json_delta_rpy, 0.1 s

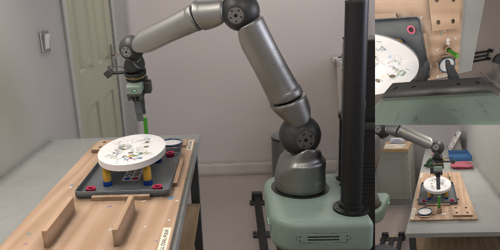R 523 -163 966, 0 -22 -98, -1 -98 22, 40. Base. Camera 226 1272 1317, 10 -96 -26, -99 -8 -7

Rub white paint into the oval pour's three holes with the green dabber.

{"arm": {"position": {"x": 0.5, "y": -17.5, "z": -0.1}, "rotation": {"roll": 3.2, "pitch": 0.0, "yaw": -0.1}}}
